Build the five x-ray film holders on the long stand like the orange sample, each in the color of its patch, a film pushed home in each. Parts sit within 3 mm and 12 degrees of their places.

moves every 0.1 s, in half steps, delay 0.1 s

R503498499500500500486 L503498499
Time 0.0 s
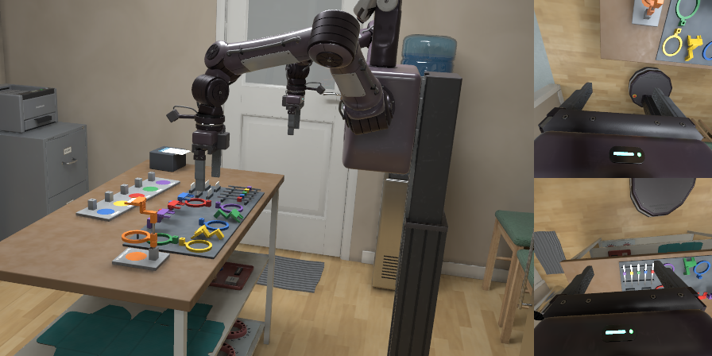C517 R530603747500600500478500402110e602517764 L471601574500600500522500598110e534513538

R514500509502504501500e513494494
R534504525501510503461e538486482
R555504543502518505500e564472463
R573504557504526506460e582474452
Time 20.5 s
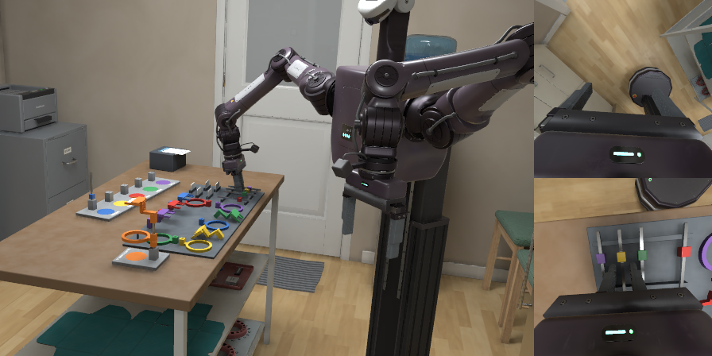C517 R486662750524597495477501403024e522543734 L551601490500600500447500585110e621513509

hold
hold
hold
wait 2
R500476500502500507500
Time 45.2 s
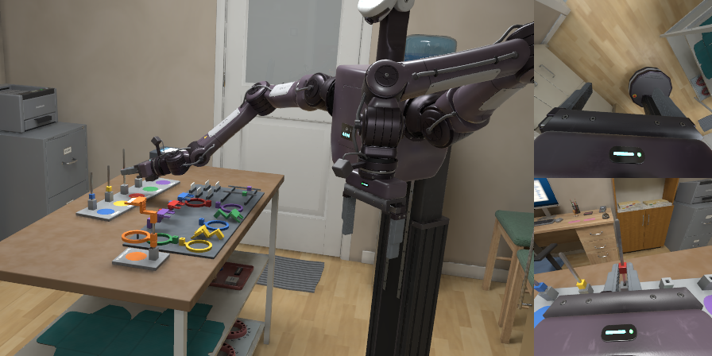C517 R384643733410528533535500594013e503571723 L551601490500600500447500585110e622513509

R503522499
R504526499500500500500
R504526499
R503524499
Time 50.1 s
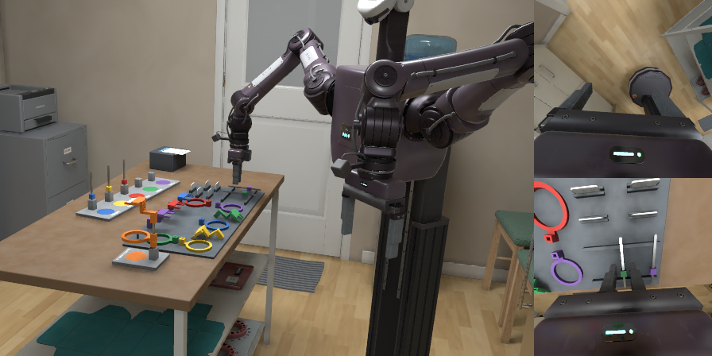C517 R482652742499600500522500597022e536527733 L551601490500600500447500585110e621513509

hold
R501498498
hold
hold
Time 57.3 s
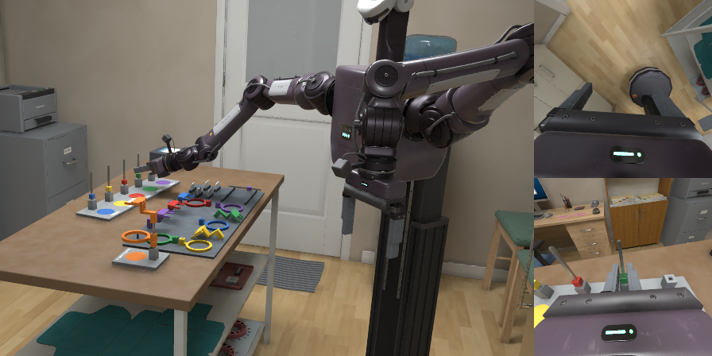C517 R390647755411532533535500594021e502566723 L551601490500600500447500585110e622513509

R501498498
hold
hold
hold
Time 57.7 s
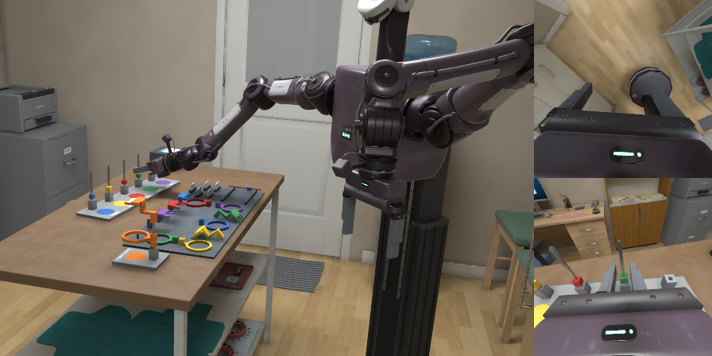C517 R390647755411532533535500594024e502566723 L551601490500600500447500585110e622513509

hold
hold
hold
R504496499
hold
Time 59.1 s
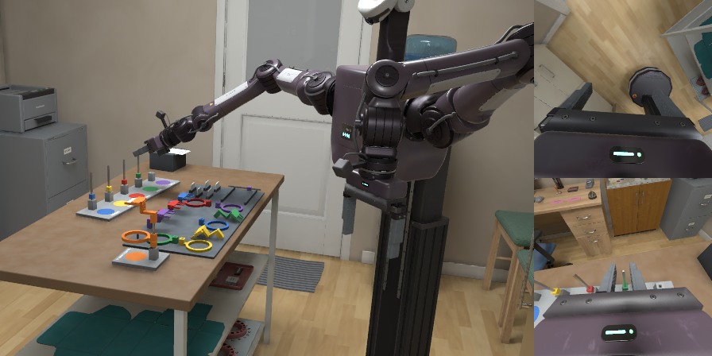C517 R391630754420553530535500594024e511552730 L551601490500600500447500585110e622513509

R588480503487498464500e547470518
R613494505490496469500e560468521
R625506507492496474500
R628514509493496477500
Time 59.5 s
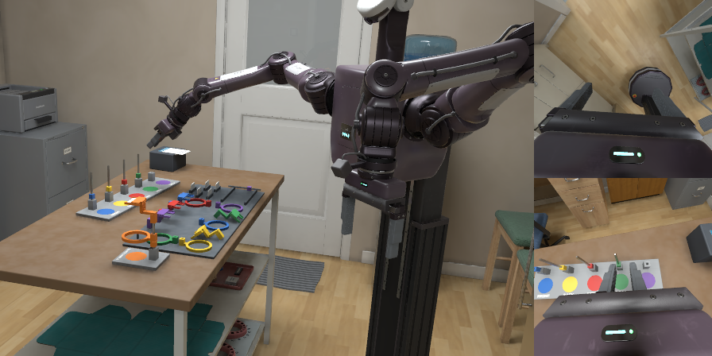C517 R407624755438575522532500595024e521545734 L551601490500600500447500585110e622513509

R627518506493496477500
R625522506493496477500
R626526508493494477500e559470500
R626528508493494478500e556476498
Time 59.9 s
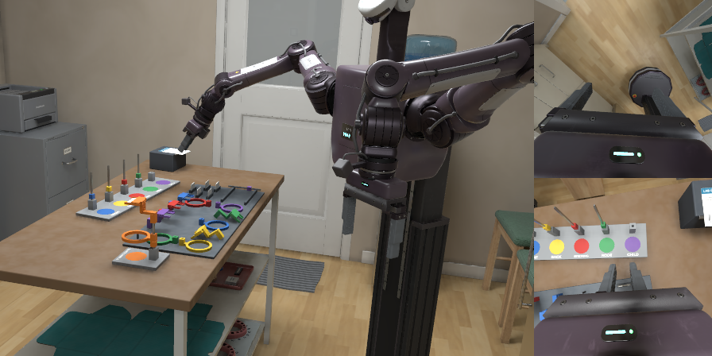C517 R435627756451586516529499596024e536535736 L551601490500600500447500585110e621513509

R625530507493496478500e549472494
R623532507493496477500e541476493
R621534506495496479500
R614536506495496479500
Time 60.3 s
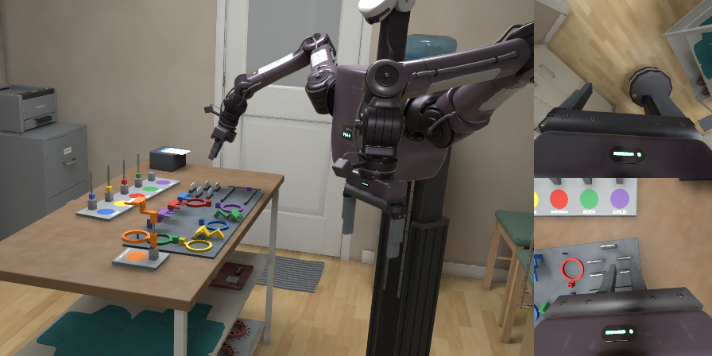C517 R462634758466594510525499597024e548530735 L551601490500600500447500585110e621513509

R604540505493496477500
R575548503492498470500
R546556501491498465500
R523548500493500472500
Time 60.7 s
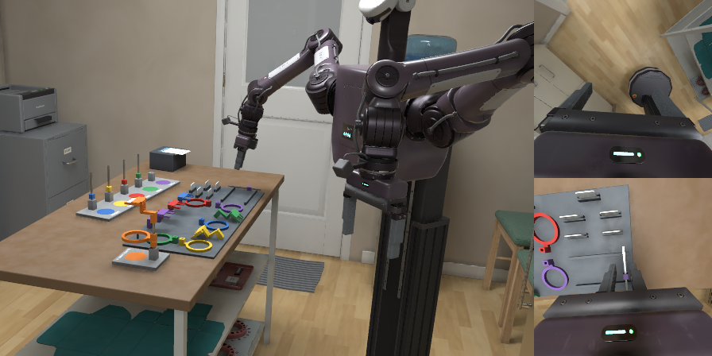C517 R484643759484599504523500597024e549527734 L551601490500600500447500585110e621512509

R511532500496500482500
R506514500500500489500
hold
R504496501500500500500
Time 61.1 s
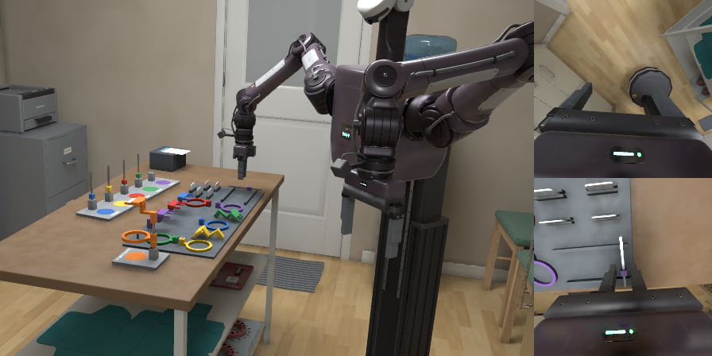C517 R486651759500600500522500597024e538531735 L551601490500600500447500585110e621512509

hold
hold
R501500498
hold
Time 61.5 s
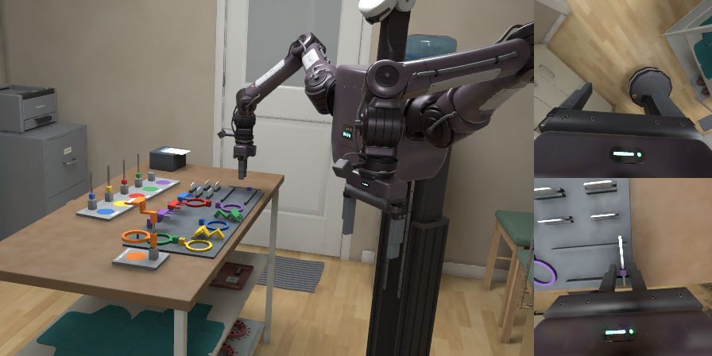C517 R487651759500600500522500597024e538531734 L551601490500600500447500585110e621512509

hold
R501500498
hold
hold
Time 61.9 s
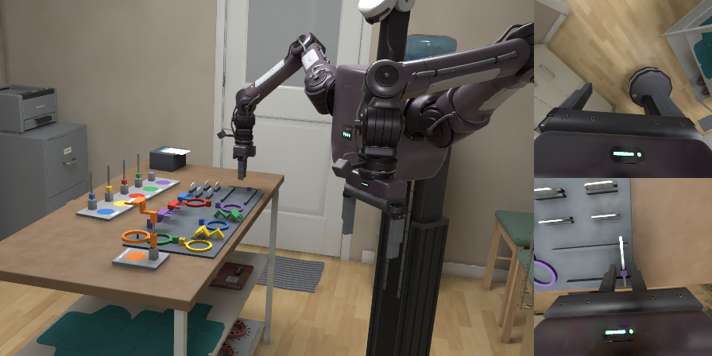C517 R486652759500600500522500597024e538531735 L551601490500600500447500585110e621512509

hold
R507506498497500490500
R510514497495500479500
R507518498493500472500
R507520498492500468500
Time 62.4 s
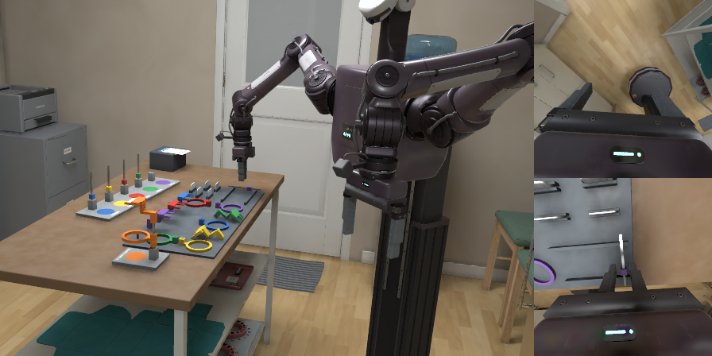C517 R487653759508600498522500597024e533533734 L551601490500600500447500585110e621512509

R508522496495500473500
R510524497496500480500
R509526499498500489500
R504526499
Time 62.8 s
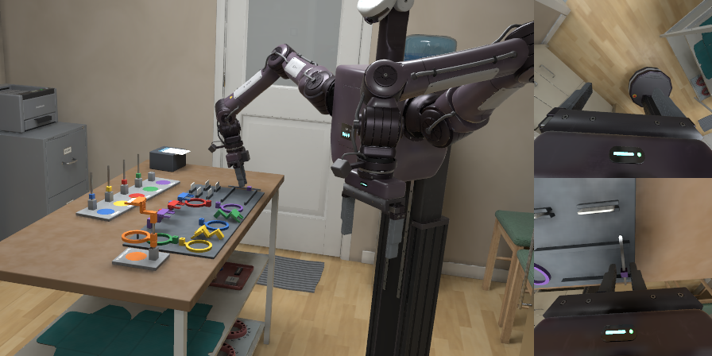C517 R488659758528596493523500597024e519542732 L551601490500600500447500585110e621513509

R503514499
hold
hold
R502498501500500500476
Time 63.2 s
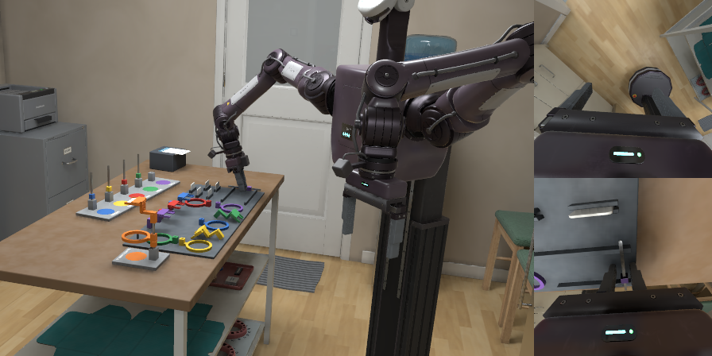C517 R489662758530595493523500597024e516545732 L551601490500600500447500585110e621513509

hold
hold
hold
hold
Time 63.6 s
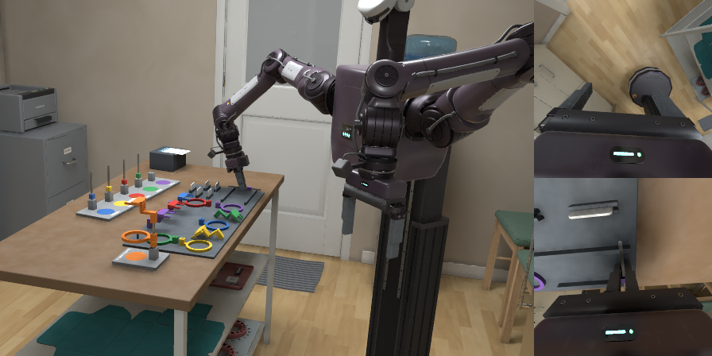C517 R489662758530595493523500597005e516545732 L551601490500600500447500585110e621513509

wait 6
R504498501
hold
hold
hold
R500476500502500507500
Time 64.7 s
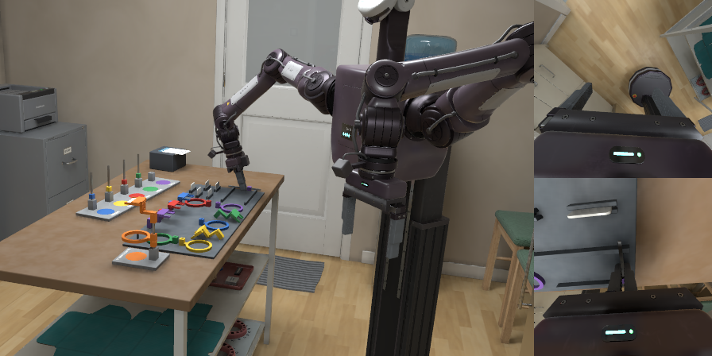C517 R489662758530595493523500597004e516545732 L551601490500600500447500585110e621513509

R496454501503500516500e547462512
R482446504507502528500
R459448507510502539500
R423450513510502544500
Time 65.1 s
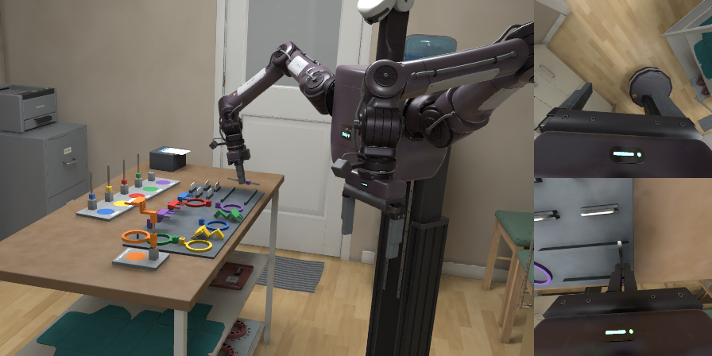C517 R486655759518598496523500597004e526537734 L551601490500600500447500585110e621513509

R392454519512504544500
R379456524514504545500
R377456525514504545500
R379458524514506545500e508522507
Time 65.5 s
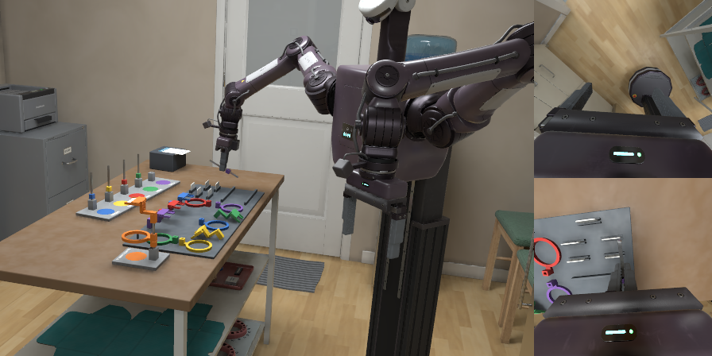C517 R465644763484599505525499597004e534534735 L551601490500600500447500585110e621513509

R379460524513504547500e499530508
R377464525515504548500e485532505
R377470525515506548500e473538503
R376478522515504548500
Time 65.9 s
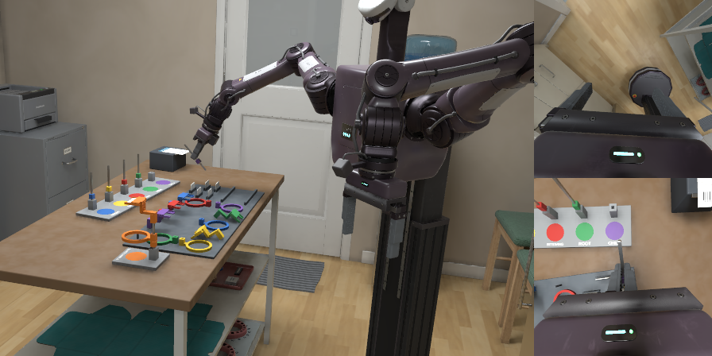C517 R437636769452586516529499596004e533539736 L551601490500600500447500585110e621513509

R378480523515504548500
R386484524515504548500
R402490521516504546500
R431504514515504543500
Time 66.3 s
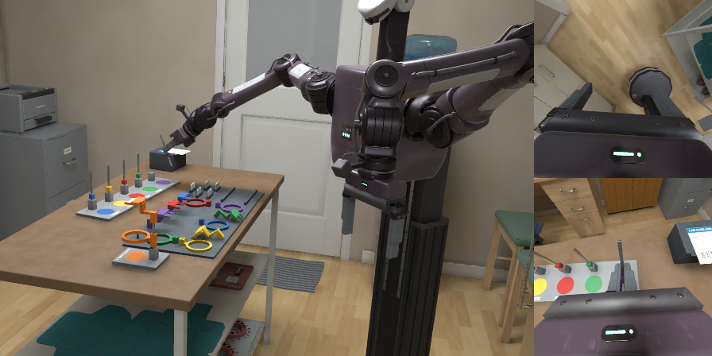C517 R409632774426562526533500594004e523549735 L551601490500600500447500585110e621513509

R461516508513502541500
R485518501512500532500
R497514497508500520500
R503506497505500510500
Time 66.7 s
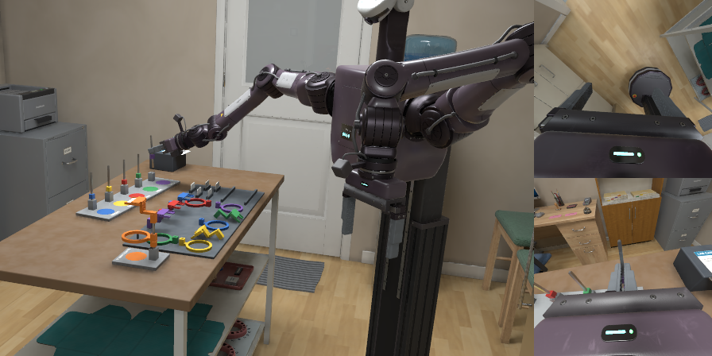C517 R398635776412535533535500594004e510558729 L551601490500600500447500585110e622513509

hold
hold
hold
hold
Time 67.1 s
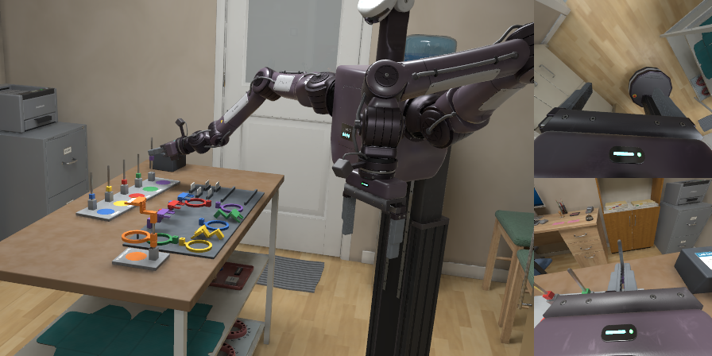C517 R398635776411530533535500594004e507560728 L551601490500600500447500585110e622513509

hold
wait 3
R504506501
R505516504
R504520501
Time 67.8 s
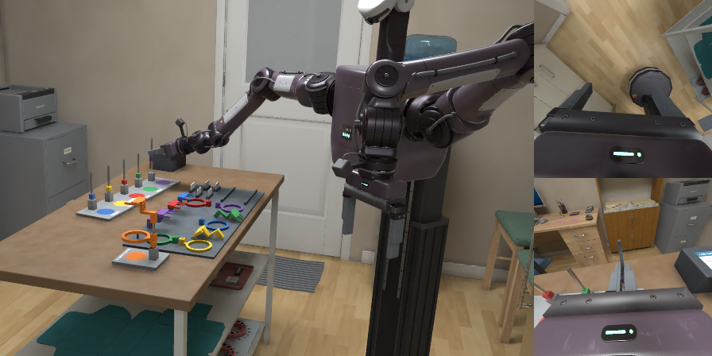C517 R399636776411531533535500594004e507560727 L551601490500600500447500585110e622513509

R503518499
R503520499
R504528501
R504528501498500499500
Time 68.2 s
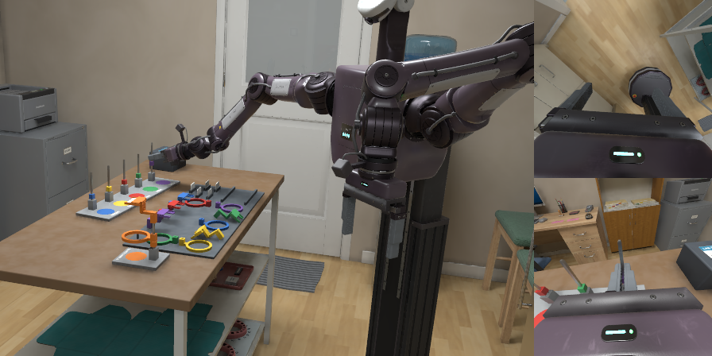C517 R398641776411530533535500594004e503564725 L551601490500600500447500585110e622513509

R504524499
R504514499501500498500
hold
hold
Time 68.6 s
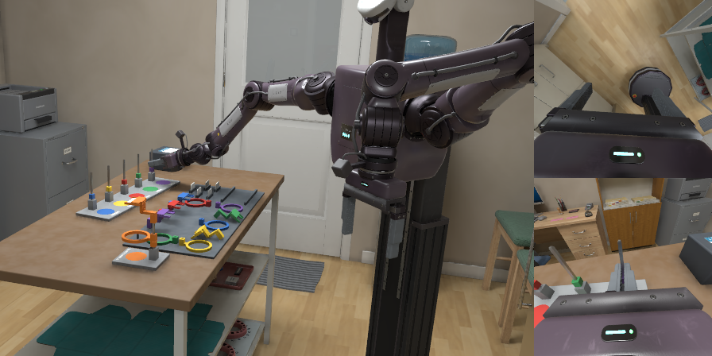C517 R398647776410530533534501594004e500569722 L551601490500600500447500585110e622513509

R504500499500500500520
hold
hold
hold
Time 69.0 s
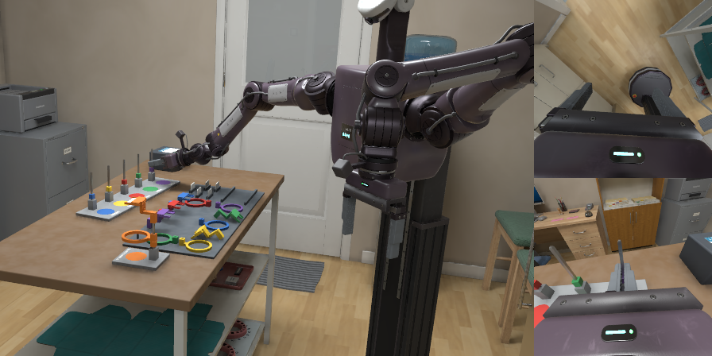C517 R398647776410530533534501594004e500569721 L551601490500600500447500585110e622513509

hold
hold
hold
R503496499
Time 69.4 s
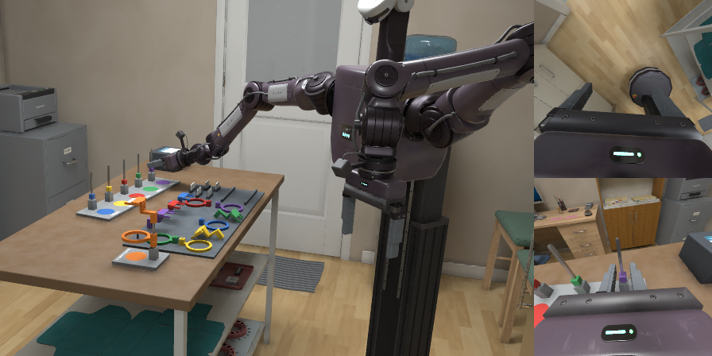C517 R399647777411530533534501594024e500569722 L551601490500600500447500585110e622513509

hold
hold
R504468501499500497500
R504438501498500495500
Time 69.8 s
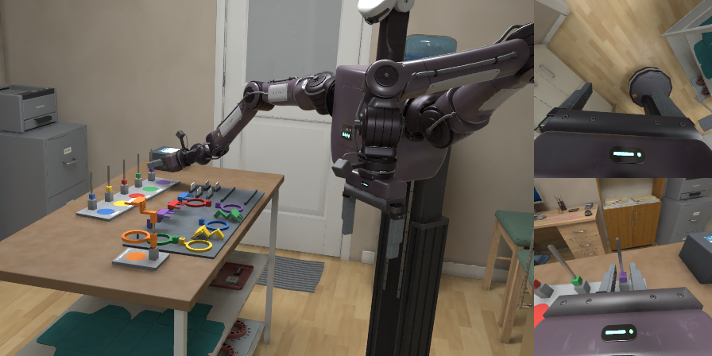C517 R399647777411531533534501594024e500569722 L551601490500600500447500585110e622513509

R506438502494500481500
R507452498488500466500
R506458496485500459500
R506456494485498459503
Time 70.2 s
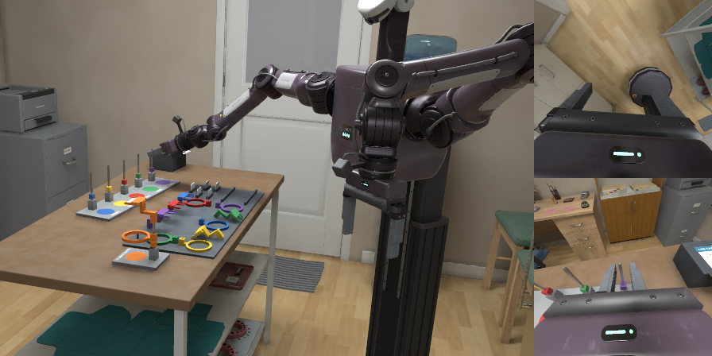C517 R399636777416545531535500594024e511557730 L551601490500600500447500585110e622513509

R508432496487498466500
R509404499491500478505
R509394499496502488500
R508400501
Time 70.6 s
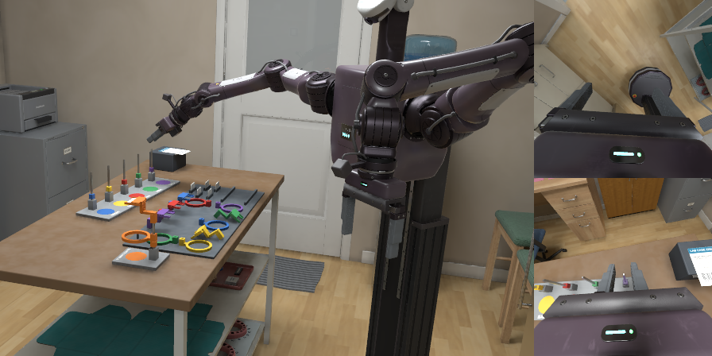C517 R400621776430567525534501594029e517552733 L551601490500600500447500585110e621513509

R504426501
R502456501
R500480500
hold
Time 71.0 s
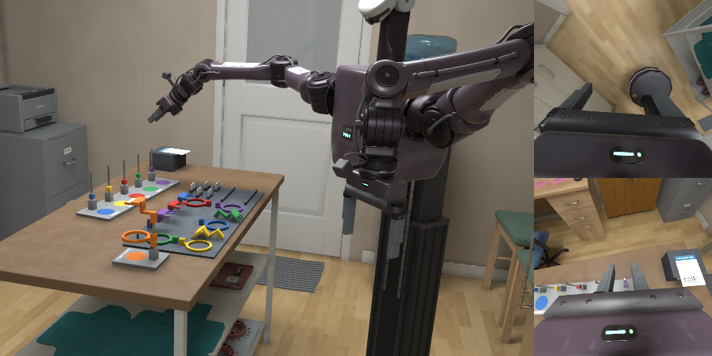C517 R401604776431568525535500594029e519549734 L551601490500600500447500585110e621513509

R503498499
hold
hold
hold
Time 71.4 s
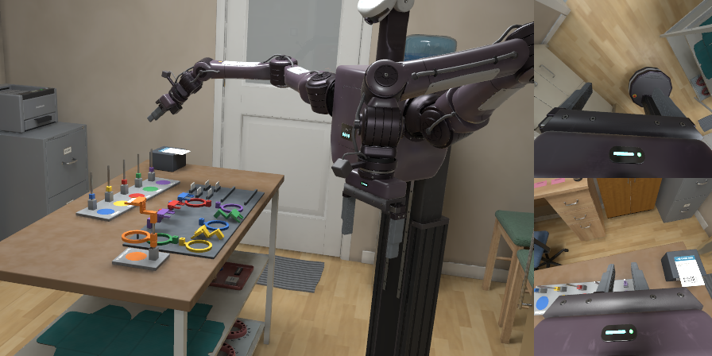C517 R400604776432568525535500594029e519549734 L551601490500600500447500585110e622513509

R503494499 L503496499
R503486499e496486499 L503488499e496488501
R504476499e496474499 L503478499e496476499
R504466499e498466499 L504468499e496466499
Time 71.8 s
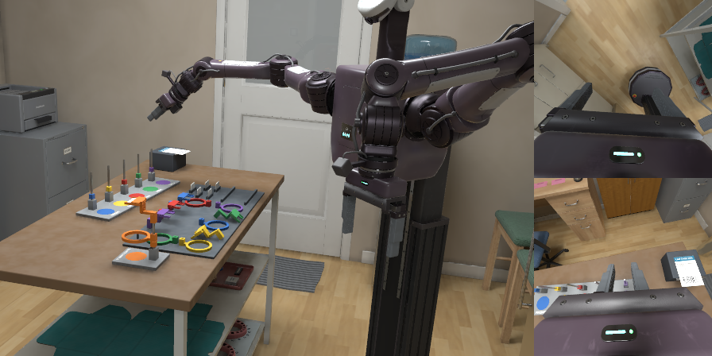C517 R400602776431568525535500594029e519548734 L551600490500600500447500585110e621512509

R504456499e496462499 L504460501e496460501
R503446499e496460499 L504450501e497456503
R502448501e496460499 L503450499e497456503
R503456499e496462499 L503456499e496458501
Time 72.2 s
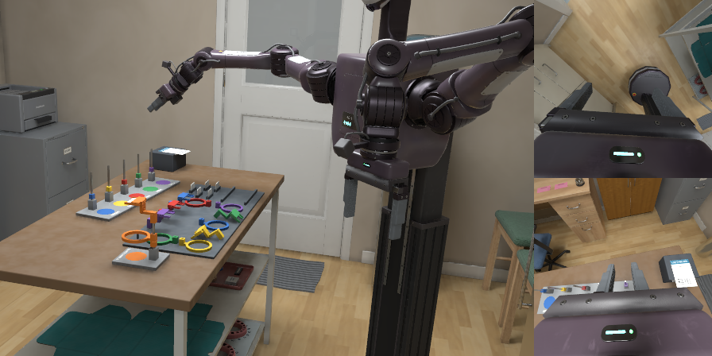C517 R400593776431568525535500594029e519540734 L551591490500600500447500585110e622503509

R503460499e498462499 L503462499e496460499
R504458499e498460499 L503460499e496460499
R504460499e498462499 L504462499e496460499
R504460499e496462499 L504462499e496458499
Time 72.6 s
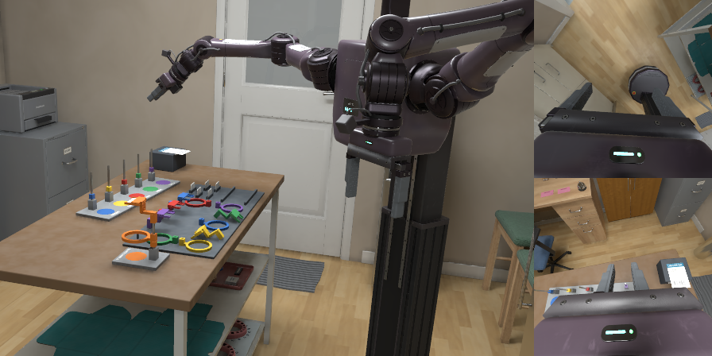C517 R400584776431568525535500594029e519531734 L551581490500600500447500585110e622494509

R503454499e496458499 L504456499e496456501
R503454499e496458499 L503456499e496456501
R504456499e496460499 L503458499e496458501
R504458499e498462499 L504462501e496460501
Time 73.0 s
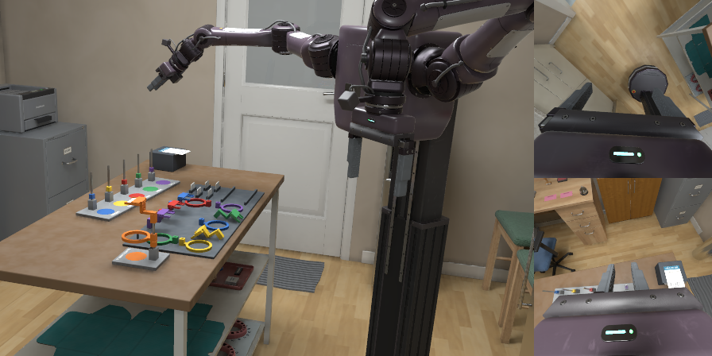C517 R400574776431568525535500594029e519521734 L551572490500600500447500585110e622485510

R503460499e496464499 L504462499e496462499
R503460499e496462499 L504462499e496460499
R504458499e496460499 L503460499e496458499
R504456499e498460499 L503458499e496458501
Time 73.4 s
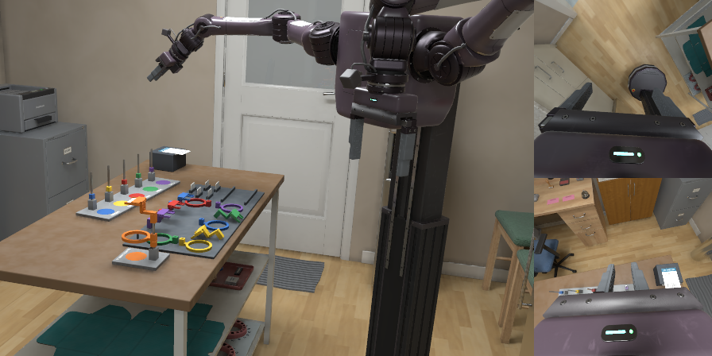C517 R400566776431568525535500594029e519512734 L551563490500600500447500585110e622476510

R504460499e496462499 L504462499e496460501
R503468499e496466499 L504472499e495464496
R503480499e496474499 L503482499e495474496
hold
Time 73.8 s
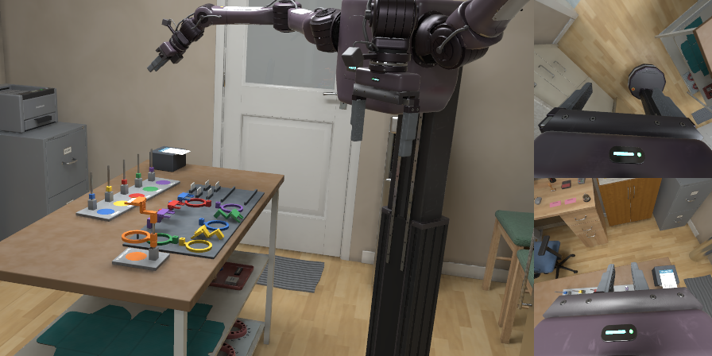C517 R400558776431568525535500594029e519504734 L551555490500600500447500585110e622467509

hold
L504498499
R504494499
hold
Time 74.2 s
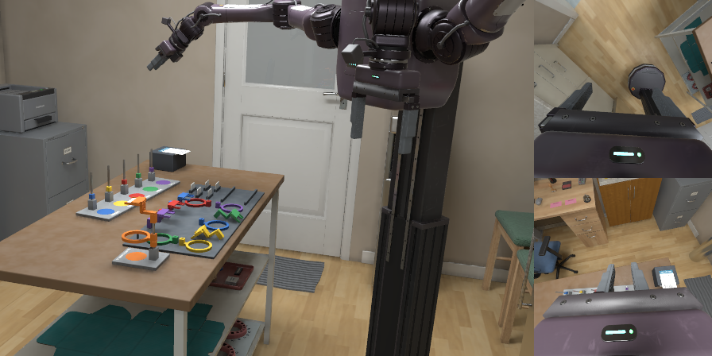C517 R400557776431568525535500594029e519502733 L551554490500600500447500585110e622466509

B501499500
B507493500
B517483499
B527473499
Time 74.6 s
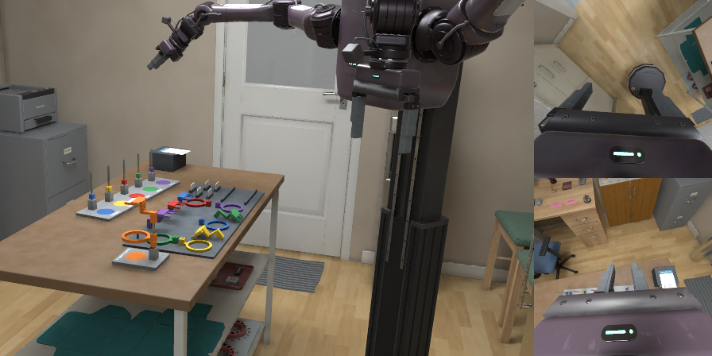C517 R400556776431568525535500594029e518502734 L551554490500600500447500585110e620466509

B534466499
B538461499
B538461499
B534466499
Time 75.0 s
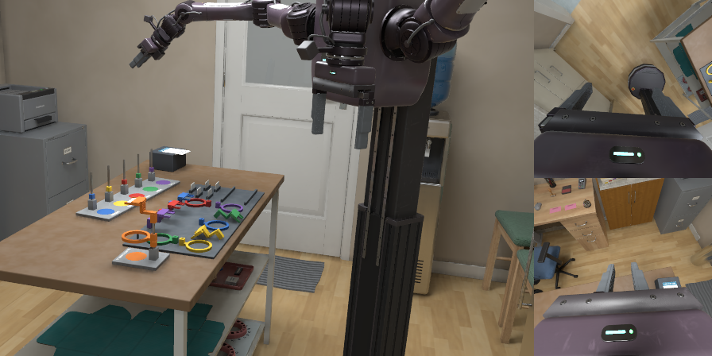C517 R380557782432568526535500594029e498502739 L530554495500600500447500585110e600466514

B527473499
B517483499
B506494500
hold
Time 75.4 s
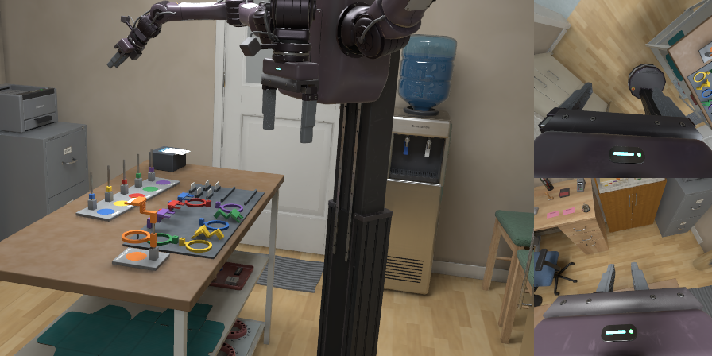C517 R362558787432569526535500594029e483501744 L510554500501600500448500585110e584467518

hold
hold
hold
hold
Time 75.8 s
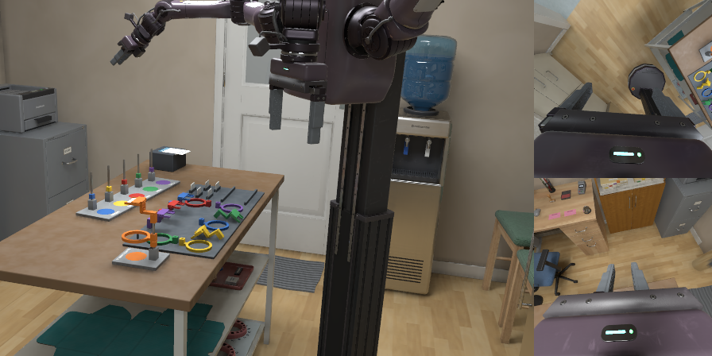C517 R365555786431568526535500594029e482502743 L514554499500600500448499585110e583466518

hold
hold
hold
hold
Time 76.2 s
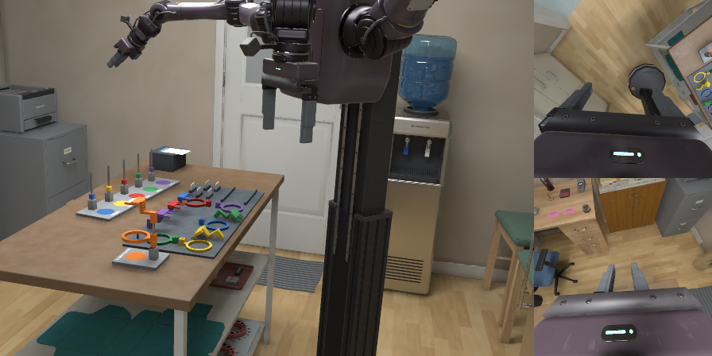C517 R362558787432569526535500594029e481502743 L511554500501600500448500585110e583466518

R505496498
R499504496
R497514490505496498500
R500524481508494496500
